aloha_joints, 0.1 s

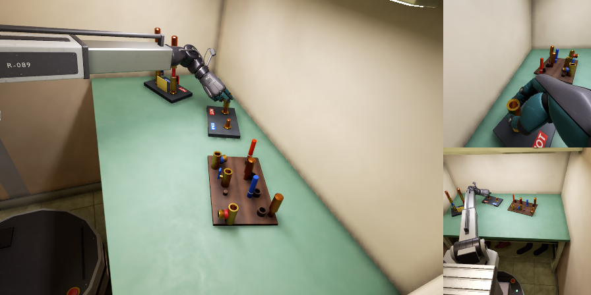R joints -19 82 265 -54 -65 139, 902 132 100, 69 3 -73, 3 -100 -1, 20, tips 16 27 122, 24 61 123, 7 63 123, -8 29 64, -17 31 56. Torso joints 634. Base. Camera 422 -683 605, 40 66 -64, 90 -41 15
[-0.326, 1.439, 0.265, -0.936, -1.132, 2.424, 0.22, 0.016, 0.027, 0.122, 0.024, 0.061, 0.123, 0.007, 0.063, 0.123, -0.008, 0.029, 0.064, -0.017, 0.031, 0.056, 0.634, 0.000, 0.000, 0.000]

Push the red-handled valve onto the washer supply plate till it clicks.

[-0.325, 1.435, 0.267, -0.937, -1.129, 2.427, 0.05, 0.018, 0.053, 0.112, 0.022, 0.051, 0.120, 0.005, 0.047, 0.115, -0.008, 0.029, 0.063, -0.017, 0.031, 0.057, 0.634, 0.000, 0.000, 0.000]
